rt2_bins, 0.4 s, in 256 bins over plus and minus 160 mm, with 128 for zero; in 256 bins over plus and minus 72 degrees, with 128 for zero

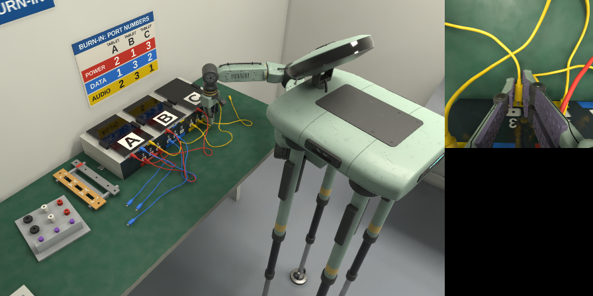R 689 11 51, 0 0 -100, -20 98 0, 10. Base. Camera -386 883 1125, 55 -49 -67, -65 -76 1

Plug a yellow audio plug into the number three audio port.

0 131 126 127 128 128 128 255 128 128 128
